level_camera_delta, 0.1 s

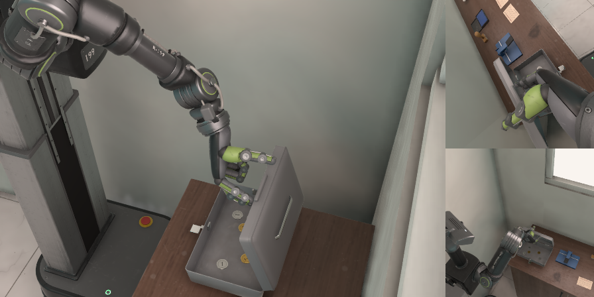R 43 870 721, 88 34 -34, -45 82 -34, 77, tips 16 -7 112, 32 79 114, 7 95 114, -12 39 65, -24 38 60. Camera 1100, -2 73 68, 100 2 0

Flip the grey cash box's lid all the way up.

R533492489499499500499t500500500i502500500m500500500r500500499l500500500
